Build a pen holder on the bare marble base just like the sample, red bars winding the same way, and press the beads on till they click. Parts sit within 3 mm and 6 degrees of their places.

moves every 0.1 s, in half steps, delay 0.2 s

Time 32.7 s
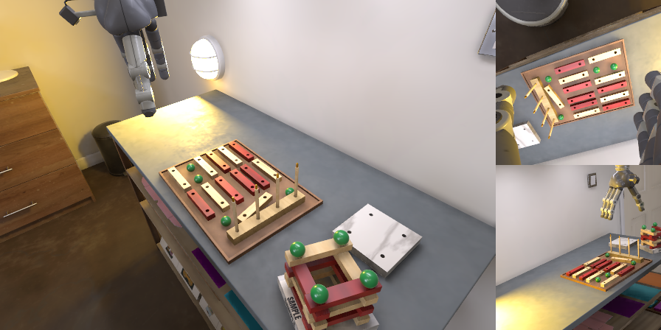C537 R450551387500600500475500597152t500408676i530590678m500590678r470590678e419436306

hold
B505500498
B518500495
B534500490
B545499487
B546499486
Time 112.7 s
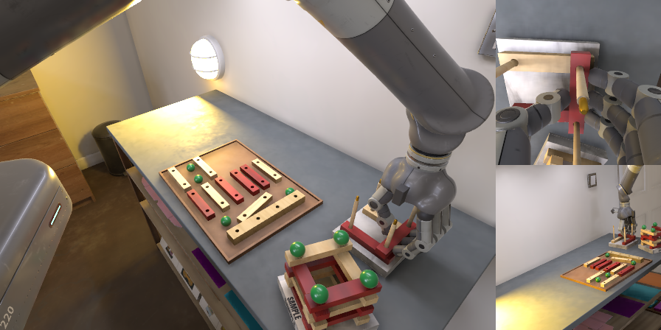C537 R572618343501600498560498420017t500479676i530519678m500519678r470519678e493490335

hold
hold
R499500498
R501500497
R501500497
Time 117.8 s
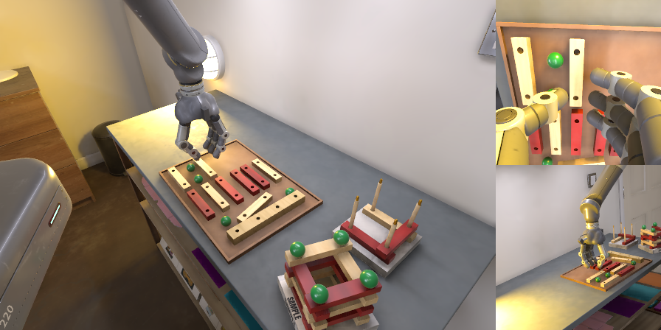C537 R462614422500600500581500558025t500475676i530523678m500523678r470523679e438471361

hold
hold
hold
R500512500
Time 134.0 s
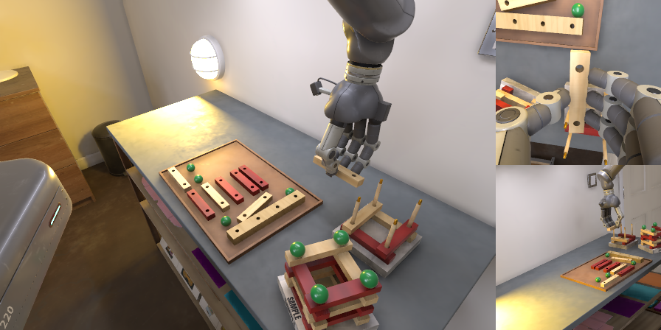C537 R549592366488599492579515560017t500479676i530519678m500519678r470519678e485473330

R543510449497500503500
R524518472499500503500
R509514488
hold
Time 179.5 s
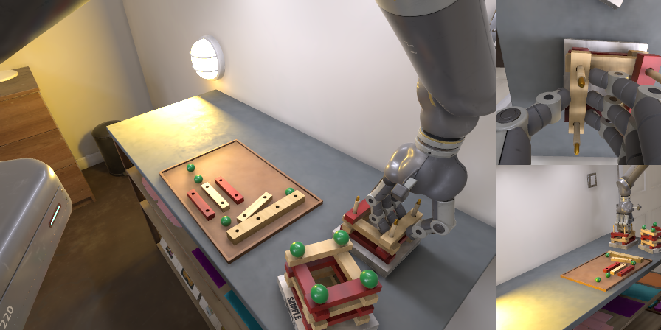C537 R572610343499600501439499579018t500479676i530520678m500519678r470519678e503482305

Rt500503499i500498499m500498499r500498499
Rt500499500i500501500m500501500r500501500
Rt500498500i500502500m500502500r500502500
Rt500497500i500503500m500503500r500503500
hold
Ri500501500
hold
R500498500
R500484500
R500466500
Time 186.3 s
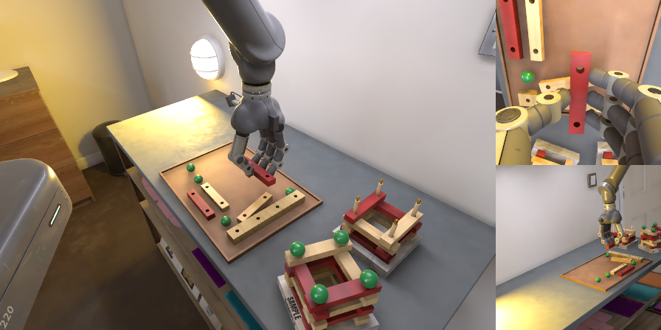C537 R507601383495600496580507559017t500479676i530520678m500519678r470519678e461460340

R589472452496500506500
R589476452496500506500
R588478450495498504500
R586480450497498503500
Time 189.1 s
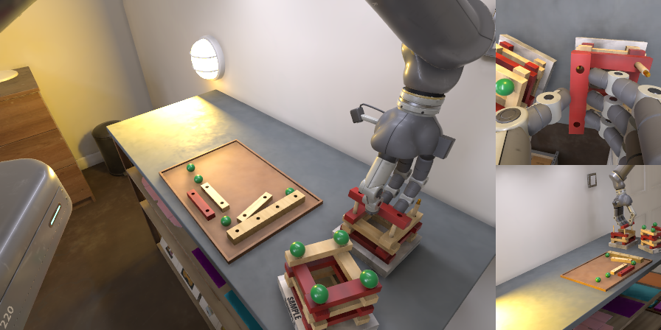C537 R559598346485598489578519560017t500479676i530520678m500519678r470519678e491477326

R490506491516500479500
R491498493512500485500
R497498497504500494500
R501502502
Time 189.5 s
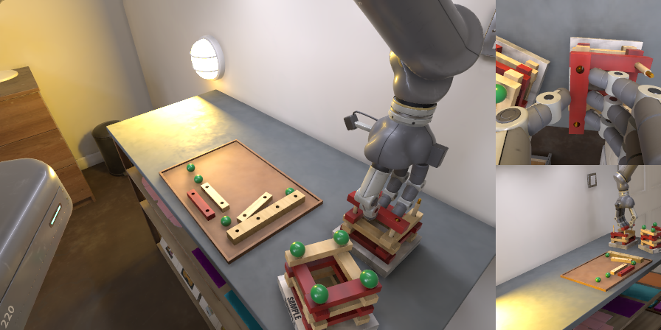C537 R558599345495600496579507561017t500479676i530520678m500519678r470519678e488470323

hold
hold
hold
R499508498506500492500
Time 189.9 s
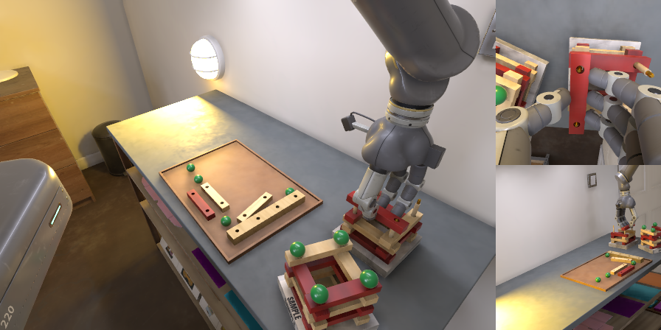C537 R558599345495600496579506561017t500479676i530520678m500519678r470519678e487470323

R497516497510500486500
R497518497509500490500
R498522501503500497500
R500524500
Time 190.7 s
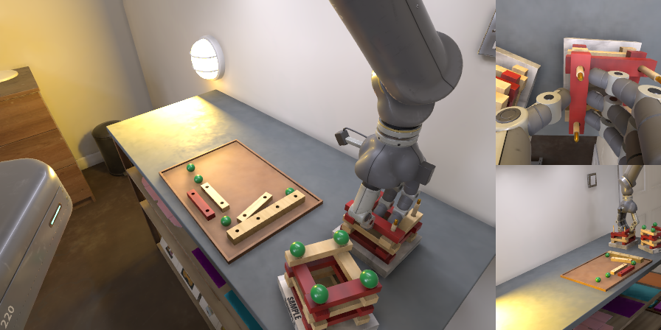C537 R558606345502600501579498561017t500479676i530520678m500519678r470519678e488470322

hold
Rt500509497i500495498m500495498r500495498
Rt500503499i500498499m500498499r500498499
Rt500499500i500501500m500501500r500501500
Rt500498500i500502500m500502500r500502500
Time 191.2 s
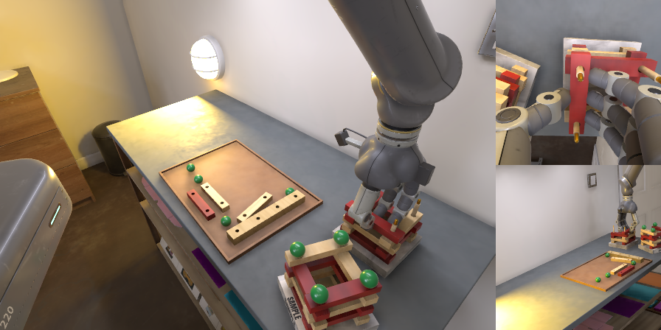C537 R558606345502600501579498561018t500479676i530520678m500520678r470520678e488470322

Rt500497500i500503500m500503500r500503500
hold
Ri500501500
hold
R500496500
R500482500
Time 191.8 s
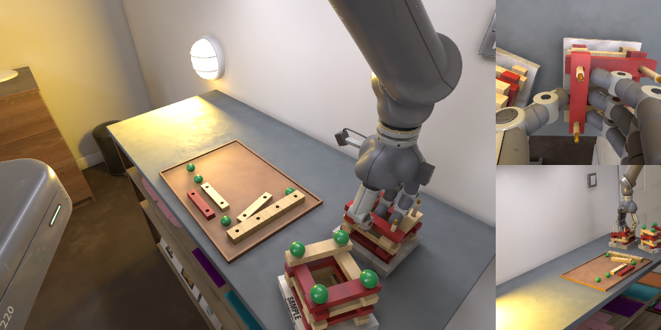C537 R558606345502600501579498561025t500475676i530523678m500523678r470523678e488470322

R500464500
R494448502
R485444505499500503500
R466454518
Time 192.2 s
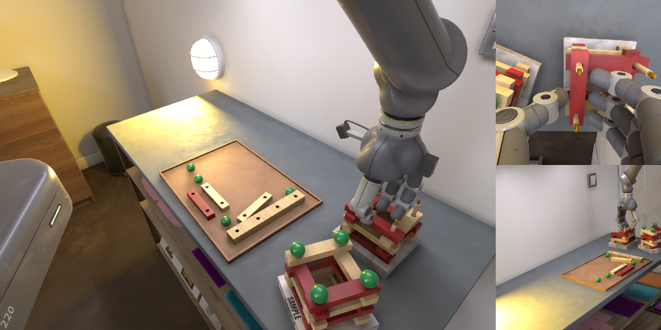C537 R557599345502600501579498561025t500475676i530523678m500523678r470523678e485465321

R443470531
R422486542500502500500
R409496549
R405506550
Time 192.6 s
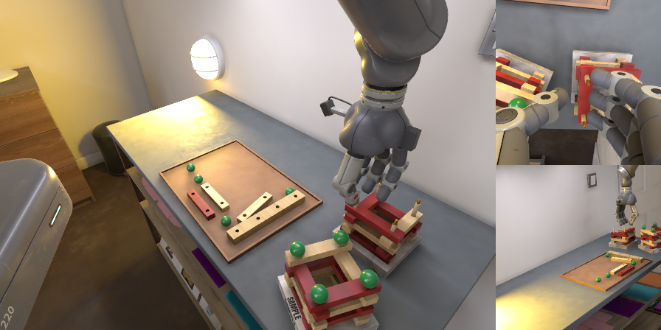C537 R546592352502600501580498560025t500475676i530523678m500523678r470523678e476458322

R405514550499500503500
R405518550
R405522550
R407522550500502500500
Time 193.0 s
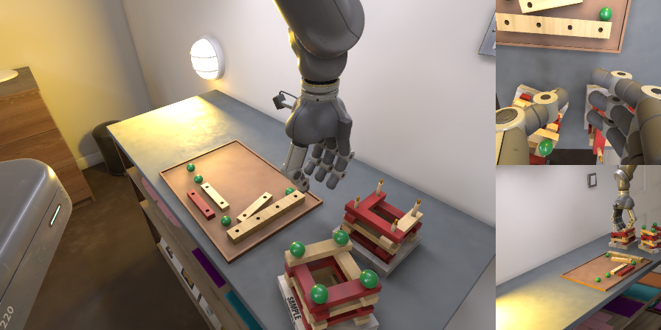C537 R525594363501600501580499560025t500475676i530523678m500523678r470523678e466453327

R407524548
R408528547e458504538
R409530549499500503500
R409532549
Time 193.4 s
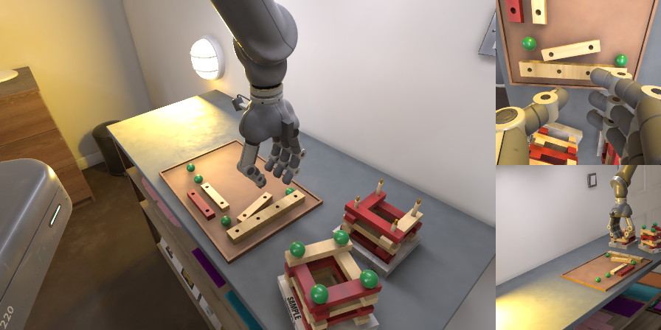C537 R504600374501600501581499559025t500475676i530523678m500523678r470523678e457453335

R408534547
R410538546
R416540544500502500500
R437536533
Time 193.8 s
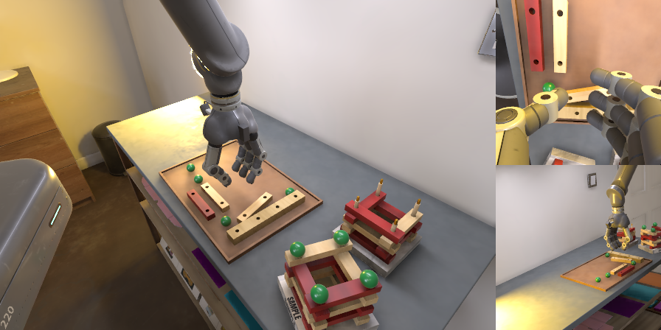C537 R484608384500600500581500559025t500475676i530523678m500523678r470523678e448456344

R461530520
R482516509
R495504504
hold
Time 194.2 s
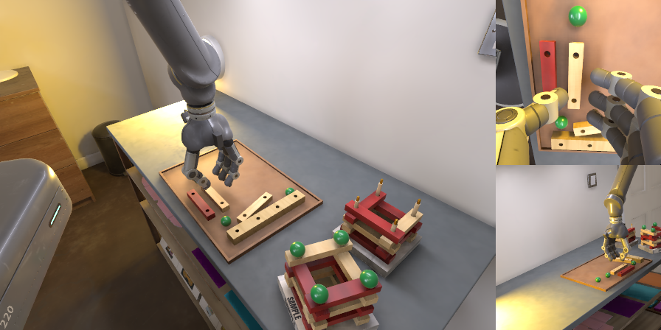C537 R474614390500600499581500559025t500475676i530523678m500523678r470523678e444460350

hold
hold
R500518500
R500538500
R500548500501500502500
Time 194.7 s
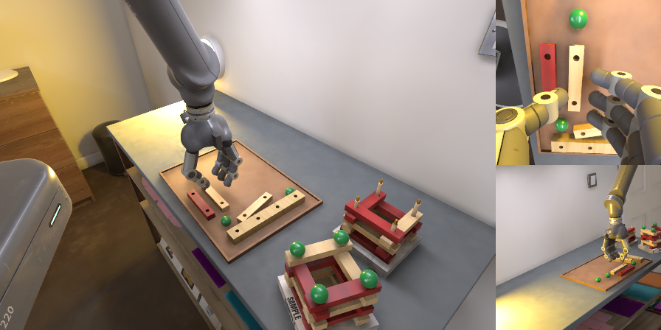C537 R474615390500600500581500559025t500475676i530523678m500523678r470523678e445461350

R500548500
R502536499
R503520501
R503508501
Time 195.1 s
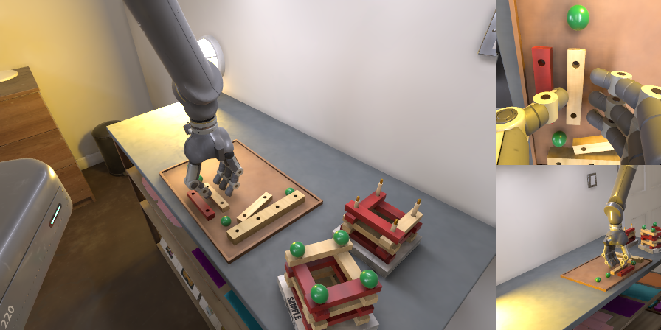C537 R474625390499600500581501559025t500475676i530523678m500523678r470523678e449468355

hold
hold
hold
Rt500506500i500495500m500495500r500494500
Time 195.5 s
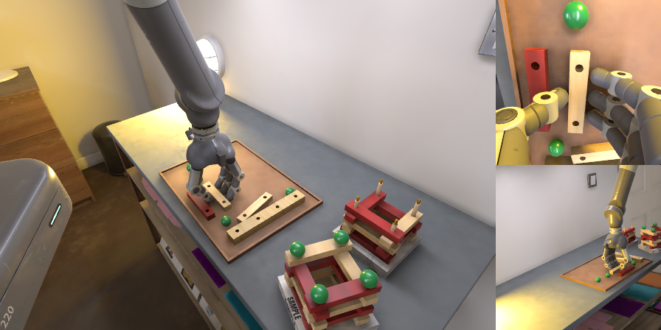C537 R474627390500600500581500559025t500475676i530523678m500523678r470523678e449469355

hold
Rt500506500i500495500m500495500r500494500
Rt500502499i500499499m500499499r500499499
Rt500506497i500497498m500497498r500497498
Rt500511496i500495498m500495498r500495498
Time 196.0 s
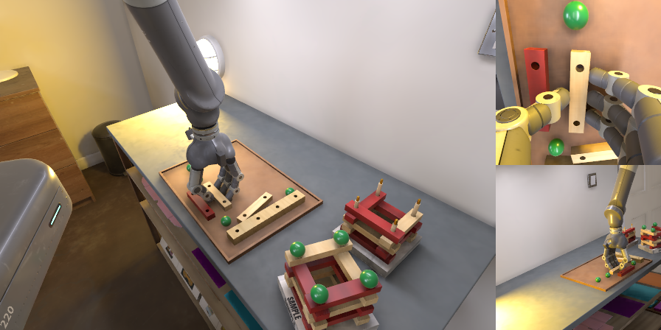C537 R474627390500600500581500559019t500478677i530520679m500520679r470520679e449468355

Rt500513495i500494498m500494498r500493498
hold
R500490500
R500474500
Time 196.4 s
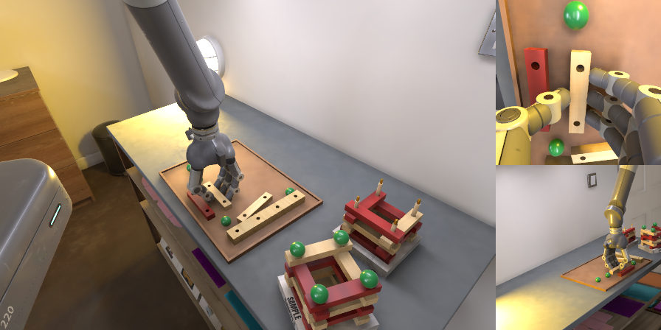C537 R474627390500600500581500559018t500479676i530520678m500520678r470520678e449469355

R508462497
R521454495
R543452489499500503500
R568450482498500505500
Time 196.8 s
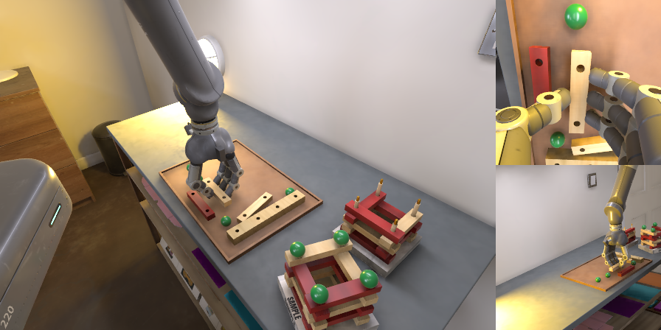C537 R476620390500600500581500559017t500479676i530520678m500520678r470520678e448463351

R588452478496500506500
R596458477495498504500
R596464477497498503500
R596466477497500503500
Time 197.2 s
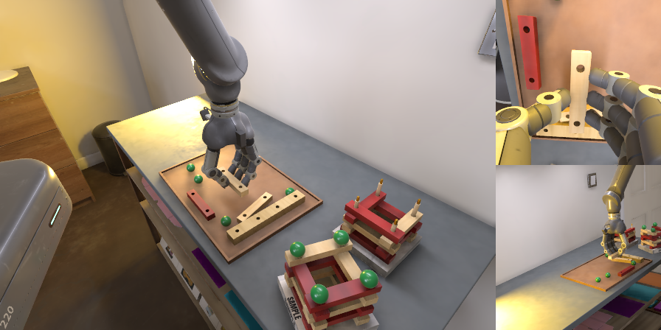C537 R491610386497600498581504559017t500479676i530520678m500520678r470520678e456460344

R596466477497500503500
R598468476498500505500e540516488
R598472476498500505500e541522490
R598474476497500503500e545526488
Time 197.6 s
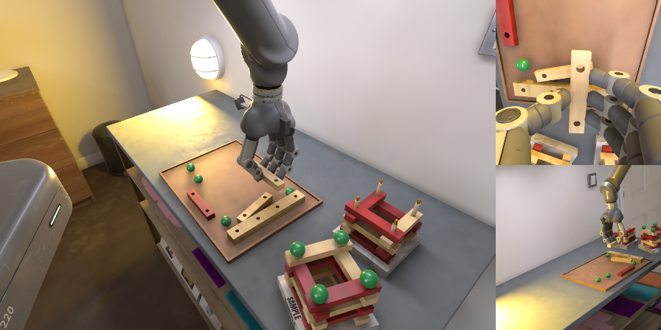C537 R513602381494600496580507559017t500479676i530520678m500520678r470520678e465462339

R599474474495500504500
R599474474497498503500
R598478476497498503500
R600480475497500503500
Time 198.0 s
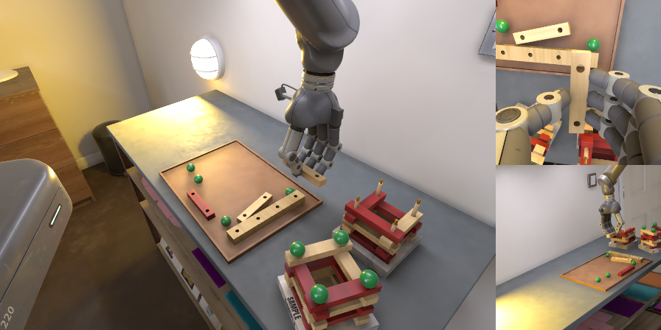C537 R534596375490599493580512559017t500479676i530520678m500520678r470520678e476469337

R600484475497500503500
R601486475497500503500
R594490477499500503500
R582498480499500503500
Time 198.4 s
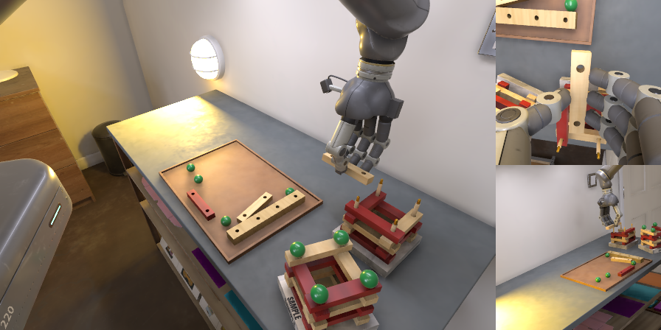C537 R556592370487599491579516559017t500479676i530520678m500520678r470520678e488482334

R572504481
R557512486498498501500
R537518491
R518516496500500500500
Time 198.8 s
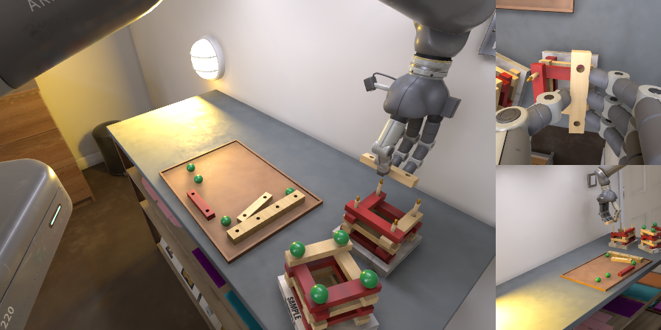C537 R574591365485598490578518559017t500479676i530520678m500520678r470520678e499500331

hold
hold
hold
hold
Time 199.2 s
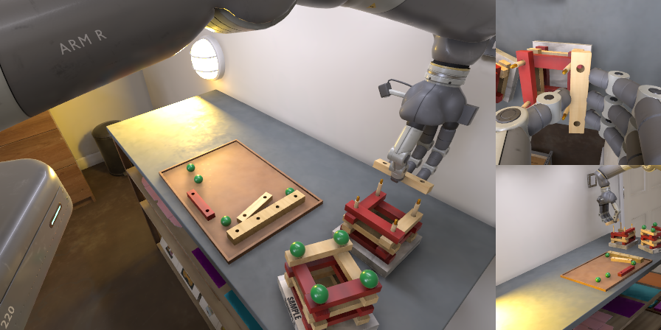C537 R577594364485598489578519559017t500479676i530520678m500520678r470520678e501504331

hold
R497500486
R494500472497500499500
R492500471
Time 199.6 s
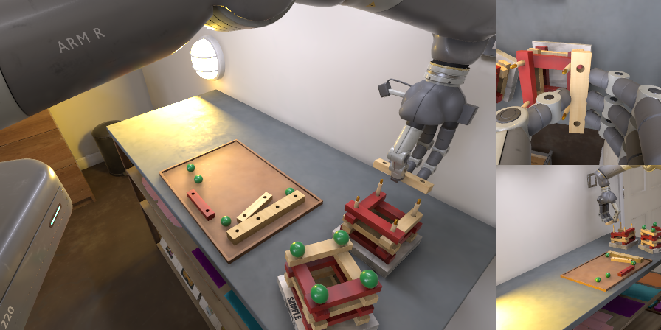C537 R577594363485598489578519560017t500479676i530520678m500520678r470520678e500503330

R490500478
R493502486
R495504491
R499508496
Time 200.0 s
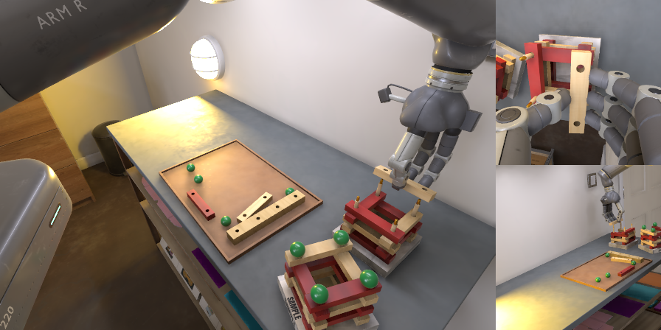C537 R575594358485598488578519559017t500479676i530520678m500520678r470520678e499496329

R500510500
R501512502
R503512503
R503512501
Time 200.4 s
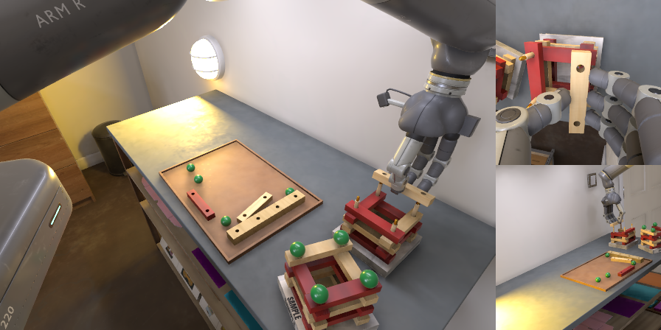C537 R575596358485598488578519559017t500479676i530520678m500520678r470520678e499497329

R502512499502500499500
R497508497507500491500
R491506493513500483500
R489500493513502483500
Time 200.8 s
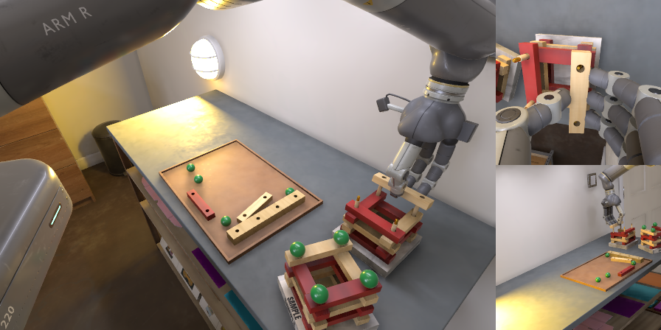C537 R576599358488599490579516560017t500479676i530520678m500520678r470520678e499495329

R492498496
hold
hold
R500500500
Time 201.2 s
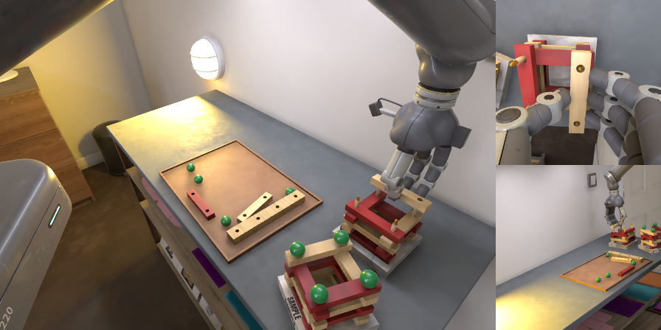C537 R574599357495600496580506560017t500479676i530520678m500520678r470520678e495486327

R499504498503498497500
R497512499509498488500
R497518497511500488500
R497520497
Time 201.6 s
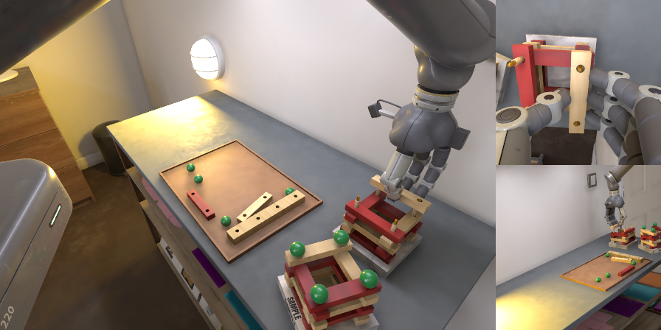C537 R574601357499600499580502560017t500479676i530520678m500520678r470520678e495483326

R502522499
R501520502
R500512500
R499506498t500511496r500492497
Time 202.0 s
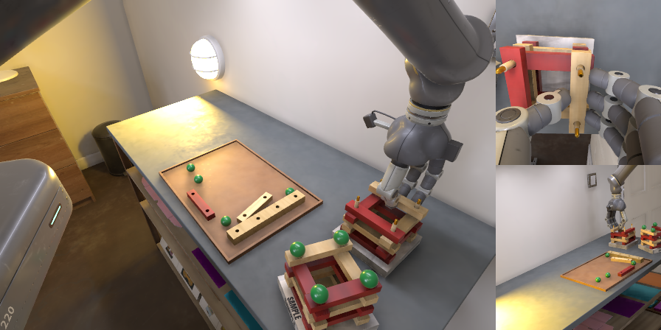C537 R574606357501600501580498560017t500479676i530520678m500520678r470520678e495484325

hold
R500500500
hold
Rt500506498i500497499m500497499r500496499
Rt500501500i500499500m500499500r500500501
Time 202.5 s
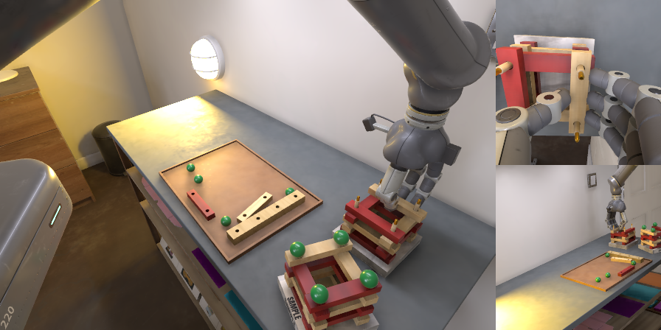C537 R574606357501600501580498560019t500478676i530521678m500520678r470520679e495484325

Rt500498500i500501500m500502500r500502500
Rt500497500i500503500m500503500r500503500
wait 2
Rt500499500i500500499
Rt500499500i500499500
R500490500i500500501
R500474500i500500501
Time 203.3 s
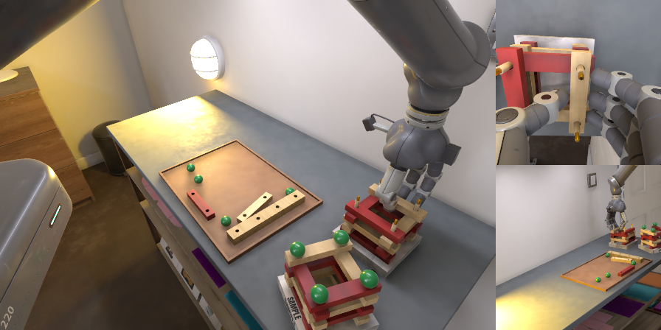C537 R574606357501600501580498560024t500476676i530523677m500523678r470523679e495484325

R498456501
R494442500498500501500
R482440504
R465450508
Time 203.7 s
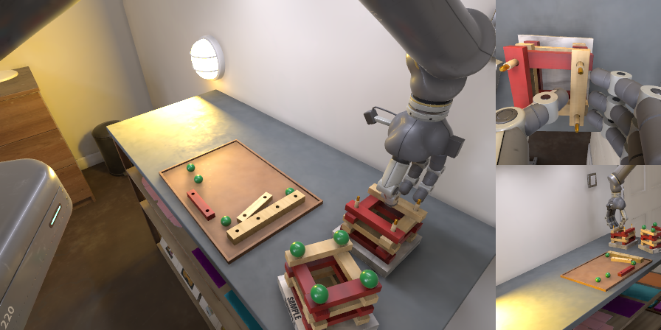C537 R574599357502600501580498560025t500475676i530523678m500523678r470523679e493479325

R443464514
R426476518
R412488521
R400500525e444454516
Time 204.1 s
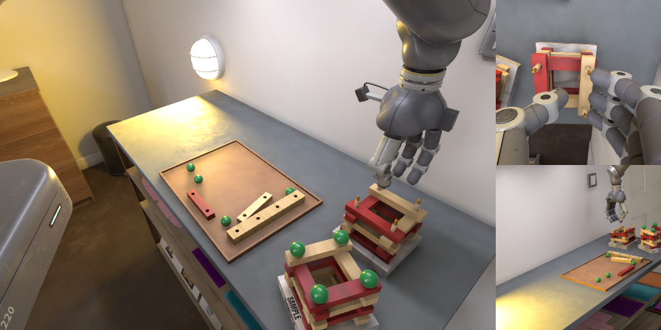C537 R564589359502600501580498560025t500475676i530523678m500523678r470523679e484468325

R397508526499502503500e445460517
R398514523e450468515
R398520523
R398522523
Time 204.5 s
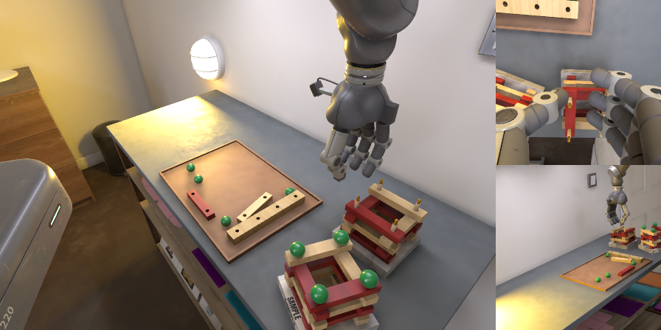C537 R542590365501600501580499560025t500475676i530523678m500523678r470523679e472458328

R400524525
R400526525
R402528522
R400530523
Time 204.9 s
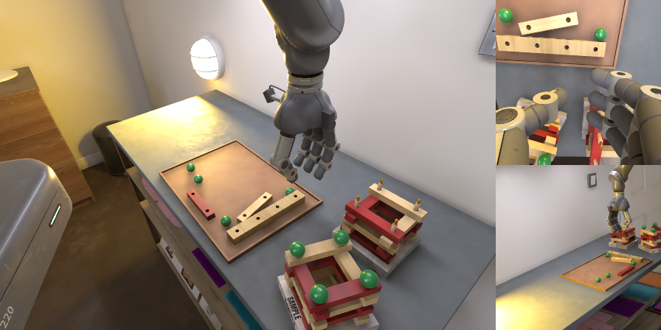C537 R520595370501600500580499559025t500475676i530523678m500523678r470523679e462454331

R400530525501502502500
R402532524
R402534524
R402534522
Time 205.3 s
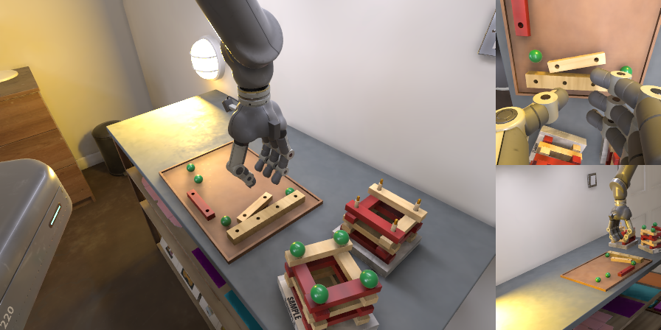C537 R498602375501600501581499559025t500475676i530523678m500523678r470523679e454453336

R402534522
R404536523
R418532520
R439524513498500501500
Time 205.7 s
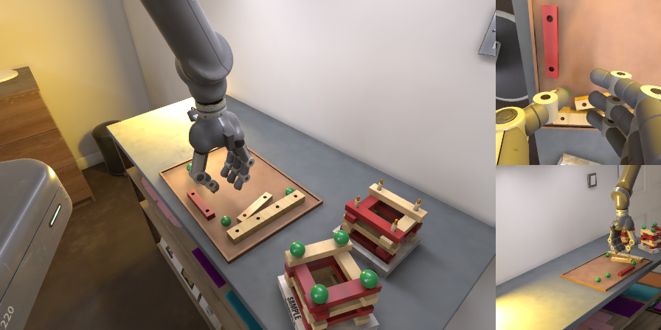C537 R476610380500600500581499559025t500475676i530523678m500523678r470523679e445454343

R462514507
hold
hold
hold
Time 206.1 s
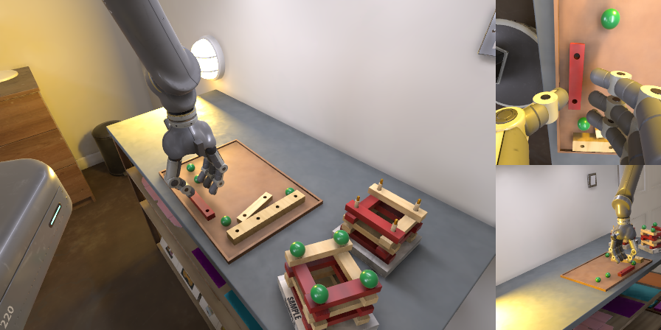C537 R464614383500600499581500559025t500475676i530523678m500523678r470523679e441456347

R500500500
hold
hold
R500512500
R501526502
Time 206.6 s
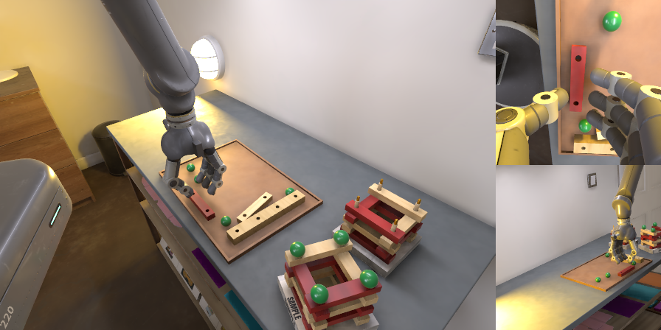C537 R465614383500600500581500559025t500475676i530523678m500523678r470523679e441456347

R501540502
R500548500
R499544498
R500530500
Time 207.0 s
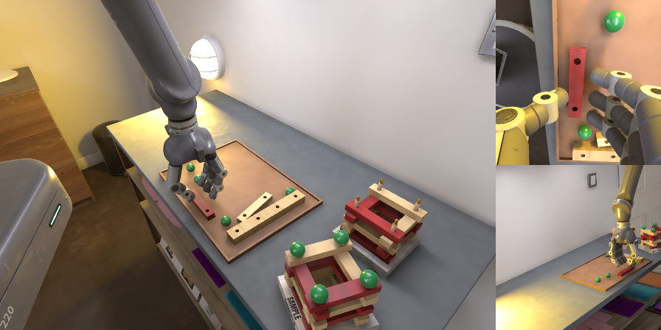C537 R465621384500600499581500559025t500475676i530523678m500523678r470523679e444462352

R500514500
hold
hold
Rt500499500
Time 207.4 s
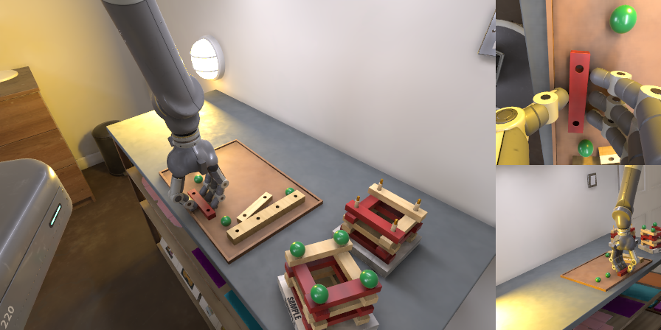C537 R465627384500600500581500559025t500475676i530523678m500523678r470523679e445465354

hold
Rt500505500i500494500m500495500r500494500
hold
Rt500505500i500494500m500495500r500494500
Rt500501500i500498499m500499500r500498499
Rt500506498i500496498m500498499r500496498
